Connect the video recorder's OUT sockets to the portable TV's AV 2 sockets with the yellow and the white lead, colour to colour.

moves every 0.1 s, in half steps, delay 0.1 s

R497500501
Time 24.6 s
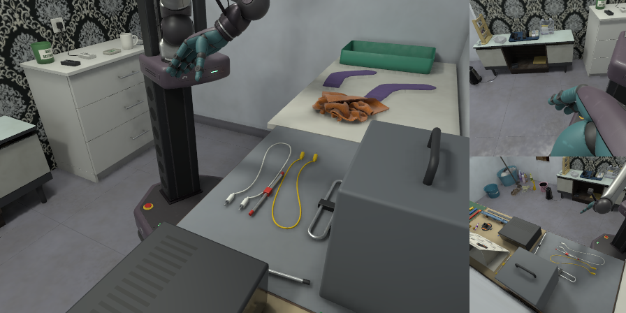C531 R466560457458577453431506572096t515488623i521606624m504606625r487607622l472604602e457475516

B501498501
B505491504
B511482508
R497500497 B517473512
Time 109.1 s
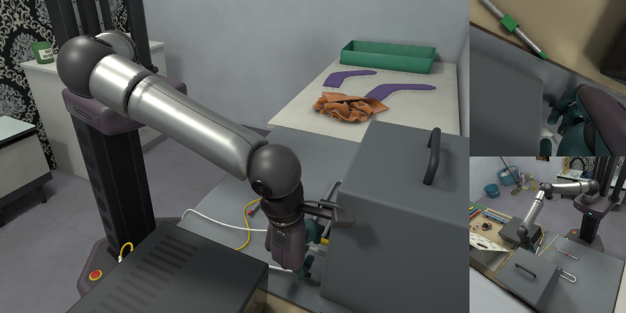C531 R532613361559558556465581453015t517526607i517568608m507543573r490541564l478540558e433532388

R426394550t500495500r500500501l501500501e415404517
R423394558t500498499e414402525
R428402557l500499501
R438416552
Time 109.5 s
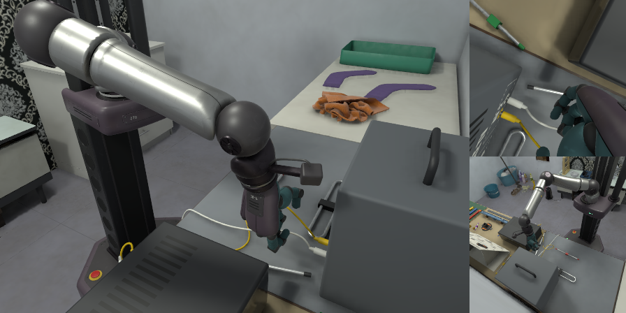C531 R521598368559559556465581452025t516519607i516574608m507544574r490541566l479540559e419517391

R452436539
R468456530
R482474517
R491486510
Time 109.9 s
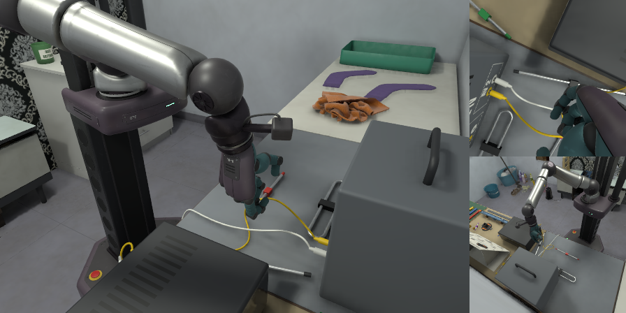C531 R513588374559558556465581453025t516519606i516574608m507544574r490541566l478539560e412510395

hold
hold
hold
hold
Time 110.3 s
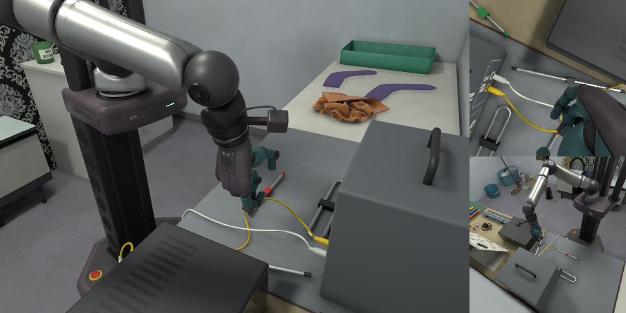C531 R513587375558558556465581453025t516519606i516574608m507544574r490541566l478539560e412510395

hold
hold
hold
hold
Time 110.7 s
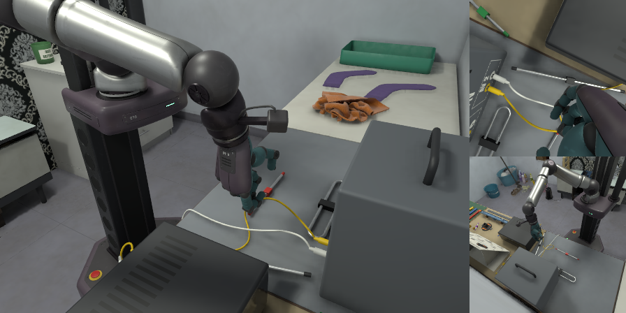C531 R513587375558558556465581453025t516519606i516574608m507544574r490541566l478539560e412510395

hold
hold
hold
hold
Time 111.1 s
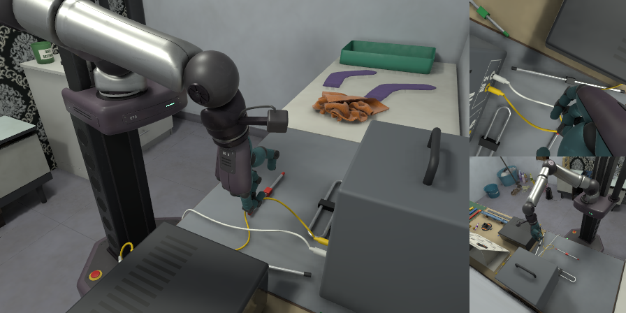C531 R513587375558558556465581453025t516519606i516574608m507544574r490541566l478539560e412510395

done
